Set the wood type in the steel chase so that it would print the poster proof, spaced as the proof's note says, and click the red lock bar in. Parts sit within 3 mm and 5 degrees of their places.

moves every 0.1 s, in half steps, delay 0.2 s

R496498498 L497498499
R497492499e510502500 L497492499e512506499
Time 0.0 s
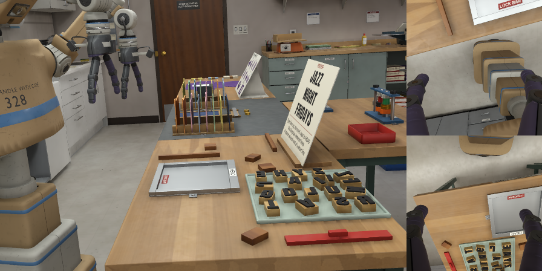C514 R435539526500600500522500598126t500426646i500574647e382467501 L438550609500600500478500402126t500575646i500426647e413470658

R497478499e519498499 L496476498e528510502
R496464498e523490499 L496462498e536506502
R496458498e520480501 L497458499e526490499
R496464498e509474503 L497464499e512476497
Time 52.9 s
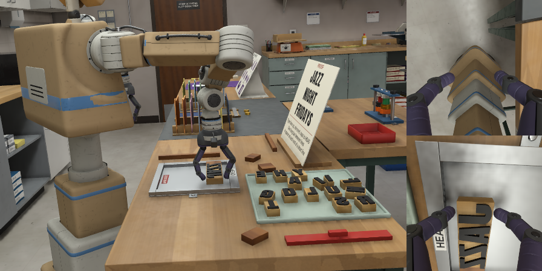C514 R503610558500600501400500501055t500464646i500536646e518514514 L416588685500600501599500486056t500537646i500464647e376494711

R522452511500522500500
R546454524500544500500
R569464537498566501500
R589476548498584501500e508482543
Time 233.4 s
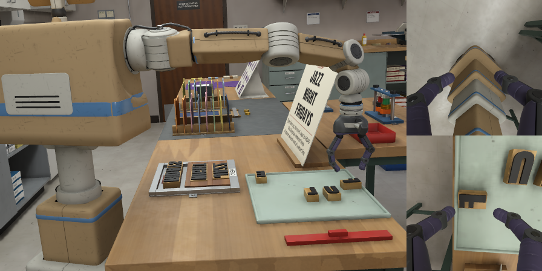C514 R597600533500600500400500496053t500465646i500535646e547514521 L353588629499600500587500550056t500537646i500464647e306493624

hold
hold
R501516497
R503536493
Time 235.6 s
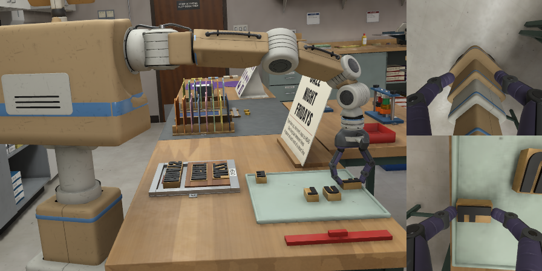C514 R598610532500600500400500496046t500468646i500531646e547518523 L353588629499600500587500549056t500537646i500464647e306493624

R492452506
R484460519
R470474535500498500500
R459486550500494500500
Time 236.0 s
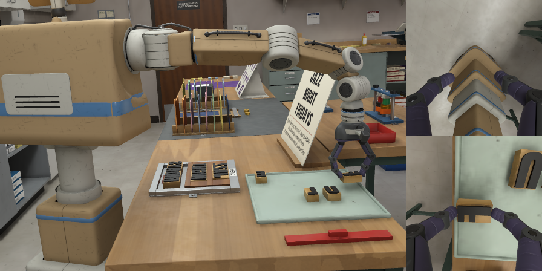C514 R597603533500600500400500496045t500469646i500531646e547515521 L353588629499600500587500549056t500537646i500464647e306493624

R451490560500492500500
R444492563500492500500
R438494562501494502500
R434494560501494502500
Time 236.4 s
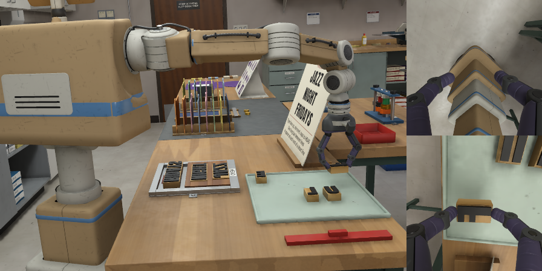C514 R590600543501600500400501492045t500469646i500531646e547513517 L353588629499600500587500549056t500537646i500464647e306493624

R430494557501492502500
R425494556501492502500
R422494553501492502500
R417496549501492502500
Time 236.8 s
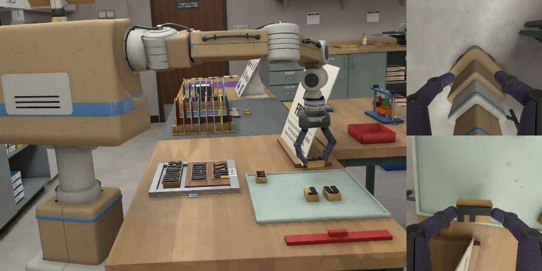C514 R574600558501600500401501486045t500469646i500531646e547513516 L353588629499600500587500549056t500537646i500464647e306493624

R413498547501492502500
R411498547501494502500
R406498543499494503500
R400498542499492503500
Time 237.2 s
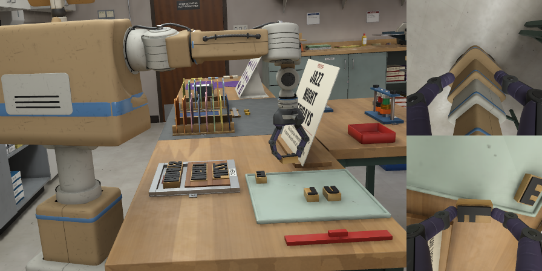C514 R556600568501600500402501481045t500469646i500531646e547513520 L353588629499600500587500549056t500537646i500464647e306493624

R396498540501492502500
R392498537501492502500e496490566 Le503500501
R390500534498492501500
R384498533499492503500e485484588 Le503500501
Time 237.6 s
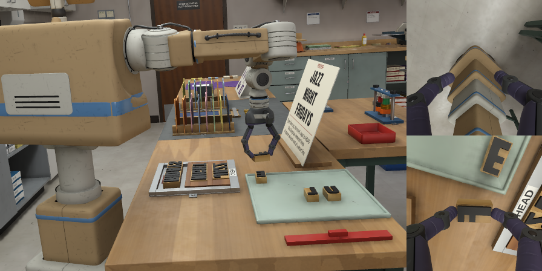C514 R535600577501600500403501475045t500469646i500531646e547511531 L353588629499600500587500549056t500537646i500464647e306493624

R379500529501492502500e476482596
R380500526501494502500
R374502525499494503500
R370502523499494503500e433492618
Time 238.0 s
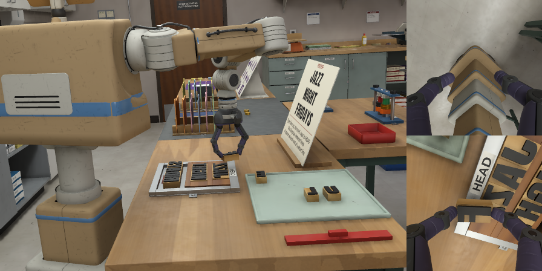C514 R510600584501600500405501469045t500469646i500531646e541509552 L353588629499600500587500549056t500537646i500464647e306493624

R373502519500494500500e419488619
R384502514500494500500e416496601
R399502508499494503500e425506575
R424500506e443504551
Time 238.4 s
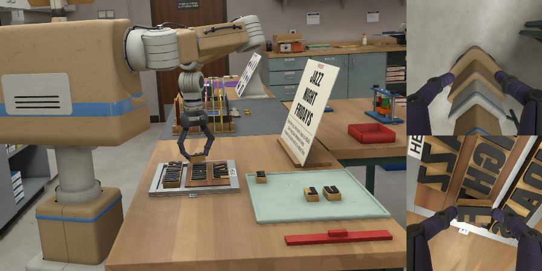C514 R483602588501600500406501465045t500469646i500531646e524507576 L353588629499600500587500549056t500537646i500464647e306493624

R458500502501498502500
R483498500
hold
hold
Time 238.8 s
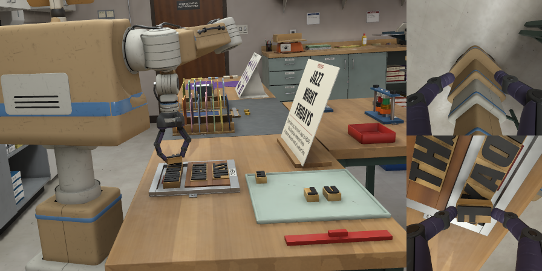C514 R469602590500600499407500463045t500469646i500531646e515508584 L353588629499600500587500549056t500537646i500464647e306493624

hold
hold
R503498498
R506498498
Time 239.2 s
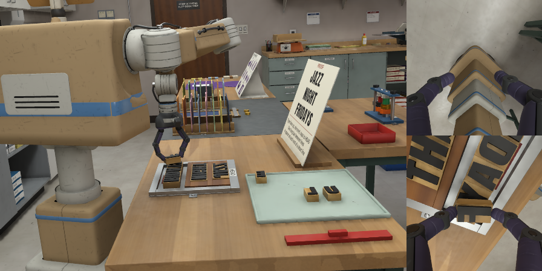C514 R469602590500600500407500462045t500469646i500531646e515508584 L353588629499600500587500549056t500537646i500464647e306493624

hold
hold
hold
B500500499
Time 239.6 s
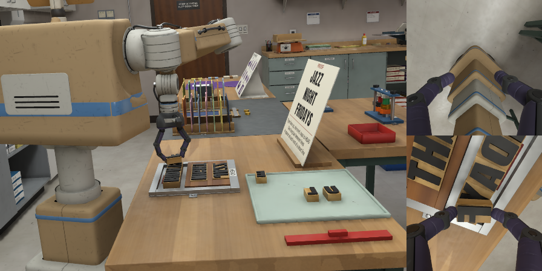C514 R470602590500600500407500463045t500469646i500531646e516508583 L353588629499600500587500549056t500537646i500464647e306493624

B496501490
B490503474
R499498496 B484504458
B479506446
B476507438
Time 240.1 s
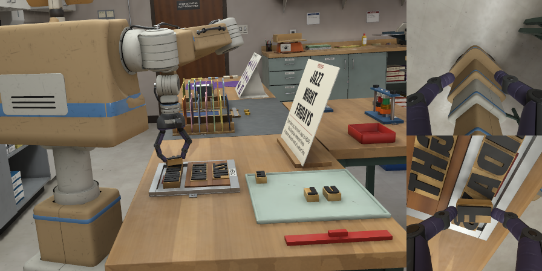C514 R471602584500600499405500467045t500469646i500531646e516508578 L356588629499600500589500545056t500537646i500464647e308493626

B474508432
B474508432
B477507439
B480506449
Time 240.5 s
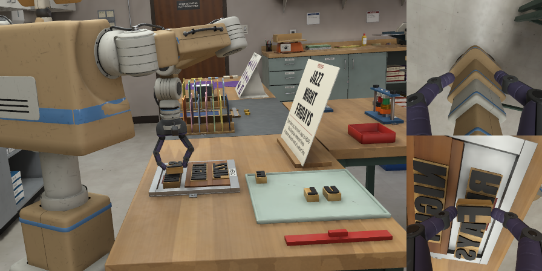C514 R472602562500600500401500486045t500469646i500531646e516508548 L368588627500600501596500527056t500537646i500464647e320493633

B486504463
B492502479
hold
hold
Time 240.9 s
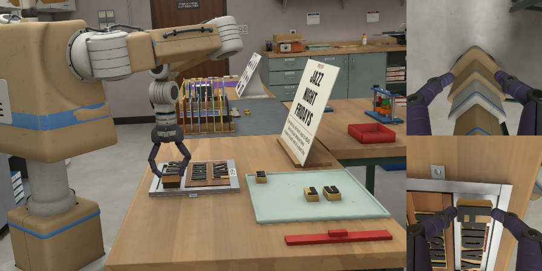C514 R471602545500600500400500500045t500469646i500531646e511508522 L377588625500600501599500513056t500537646i500464647e332493638

hold
hold
hold
R496496498
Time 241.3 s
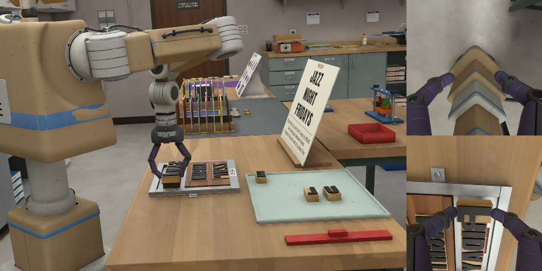C514 R471602545500600500400500500045t500469646i500531646e511508522 L377588625500600500599500513056t500537646i500464647e332493638

R494496499502502499500
R496504501
R497516499
R499518498
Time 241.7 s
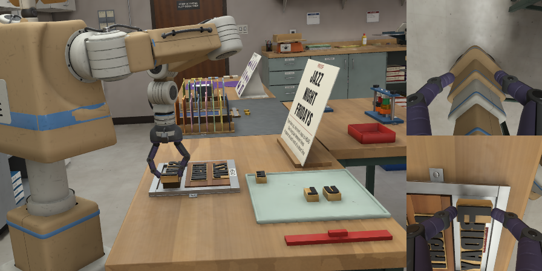C514 R470603545500600500400500501045t500469646i500531646e511508523 L377588625500600501599500513056t500537646i500464647e332493638

R500512500
R500506500
R500504500
R500506500
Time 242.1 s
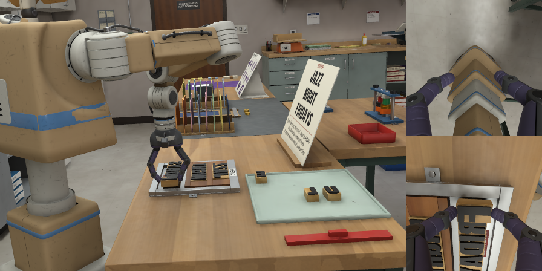C514 R470606546500600500400500501045t500469646i500531646e510511523 L377588625500600501599500513056t500537646i500464647e332493638

R499510498
R499514498
R501514497
R501508497
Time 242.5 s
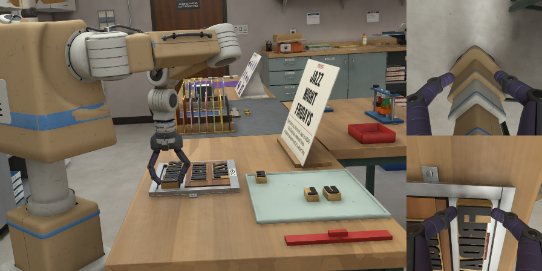C514 R470609546500600500400500501045t500469646i500531646e510513524 L377588625500600501599500513056t500537646i500464647e332493638

hold
hold
hold
hold
hold
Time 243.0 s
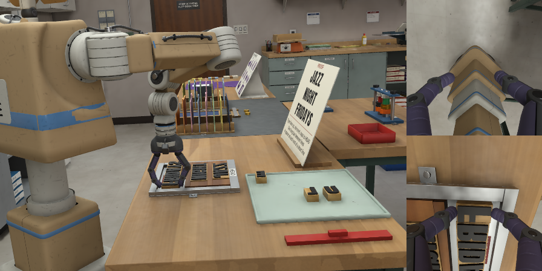C514 R470610546500600500400500501045t500469646i500531646e510514524 L377588625500600501599500513056t500537646i500464647e332493638

R498498497
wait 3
Rt500506499i500491499
Rt500499500i500499500
Rt500498500i500502500
Rt500497500i500503500
hold
hold
R501486497i500501500
R501468497t500499500i500501500
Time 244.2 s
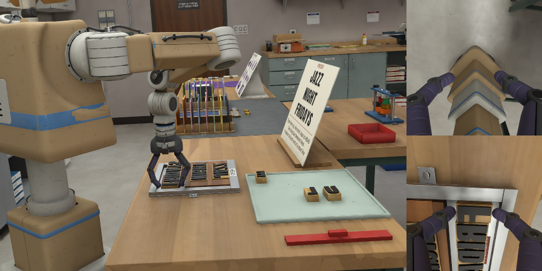C514 R470610546500600500400500501052t500465646i500534647e510514524 L377588625500600501599500513056t500537646i500464647e332493638

R510458490
R534460479i500501500
R563470464
R589484449
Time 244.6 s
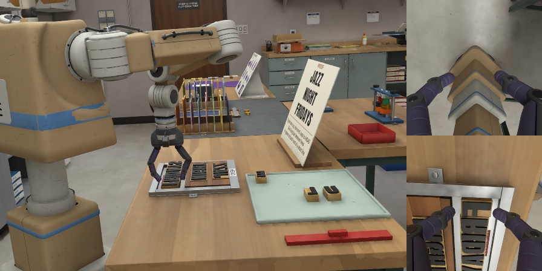C514 R472604545500600500400500501053t500465646i500534646e511510522 L377588625500600500599500513056t500537646i500464647e332493638

R604492439e542490377
R610494434e528492374
R610494430e517498372
R604494429e505502383
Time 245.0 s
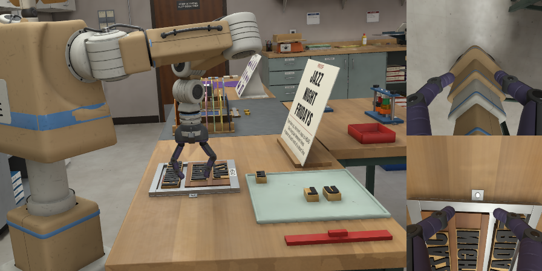C514 R495600533500600501400500501054t500464646i500535646e522506494 L377588625500600500599500513056t500537646i500464647e332493638

R603494427499498498500
R597494426
R592496425
R588496427
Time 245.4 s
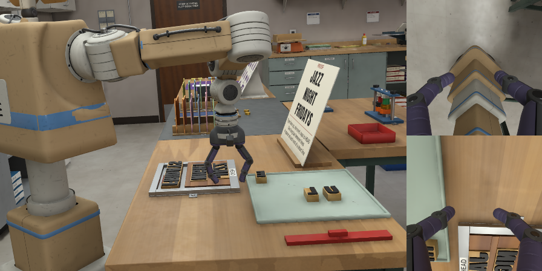C514 R517600517499600500400499500054t500464646i500535646e522508469 L377588625500600501599500513056t500537646i500464647e332493638

R585496425
R581498423
R576498424
R575498422
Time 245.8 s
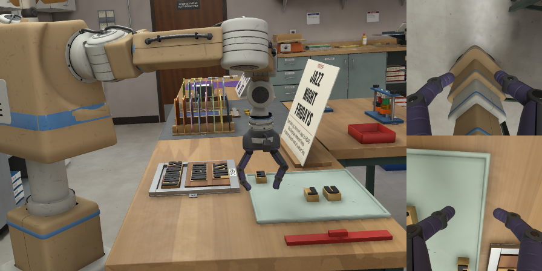C514 R534600504499600501400499500054t500464646i500535646e519510458 L377588625500600501599500513056t500537646i500464647e332493638

R569498421
R566498419
R560500418
R557502417499498498500
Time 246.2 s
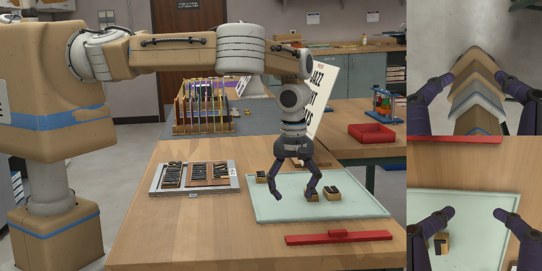C514 R552600485499600501400499500054t500464646i500535646e516512451 L377588625500600501599500513056t500537646i500464647e332493638

R551502419
R542500427
R533498441
R522498458
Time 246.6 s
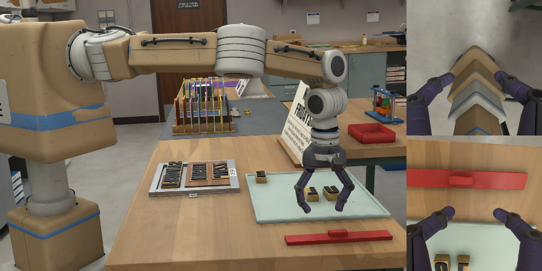C514 R564601467499600501400499499054t500464646i500535646e516513452 L377588625500600501599500513056t500537646i500464647e332493638

R512498475
hold
hold
R498496501499500498500
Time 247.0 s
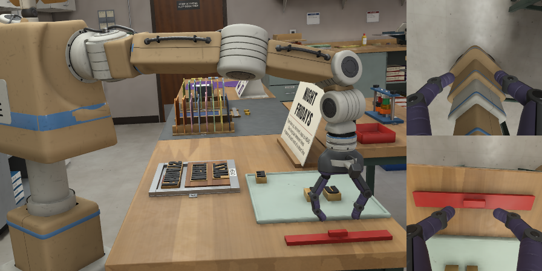C514 R567601461500600501400500499054t500464646i500535646e517513454 L377588625500600501599500513056t500537646i500464647e332493638

hold
R496508501t500502500i500497500
R493530505499500498500t500506500i500491499
R493540505t500502500i500497500
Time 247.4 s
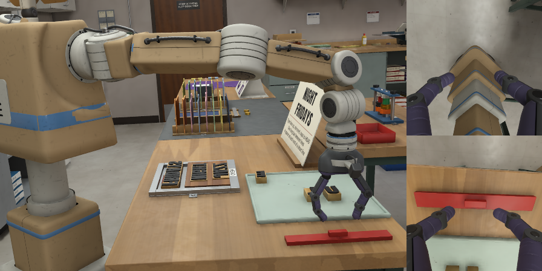C514 R568603461500600500400500499053t500465646i500535646e517514454 L377588625500600501599500513056t500537646i500464647e332493638

R497536502t500506499i500491498
R497522499t500499500i500503500
hold
R497498499i500505501
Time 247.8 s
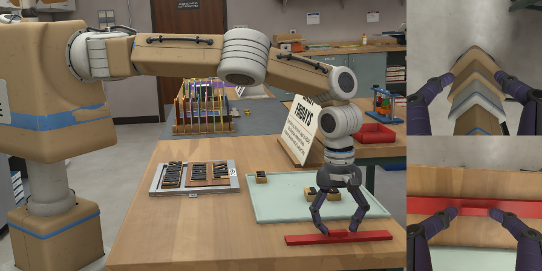C514 R567611462500600500400500499041t500470645i500528645e518516456 L377588625500600501599500513056t500537646i500464647e332493638

R497496499i500502501
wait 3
R496496501
Ri500501500
R496496501
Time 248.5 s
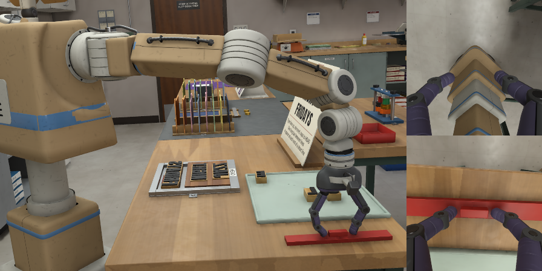C514 R567611462501600500400501499047t500468646i500531647e518516456 L377588625500600501599500513056t500537646i500464647e332493638

hold
hold
Rt500506500i500494500
Rt500503500i500496500
Rt500513497i500481495
